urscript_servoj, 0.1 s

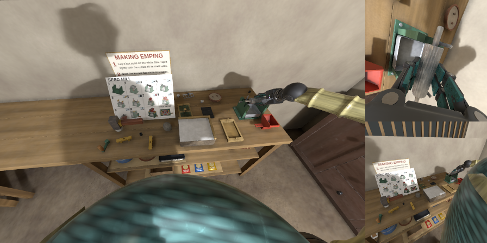R joints 112 69 57 110 68 40 -52, 814 -393 155, 64 17 -75, 73 19 66, 37. Torso joints 631. Camera 127 10 675, 63 10 -77, 15 -99 0
servoj([1.9572, 1.1980, 1.0000, 1.9231, 1.1929, 0.6997, -0.9034])
rq_move(171)
set_torso([0.631])

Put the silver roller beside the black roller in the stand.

servoj([1.9547, 1.1963, 0.9993, 1.9216, 1.1873, 0.6955, -0.8992])
rq_move(254)
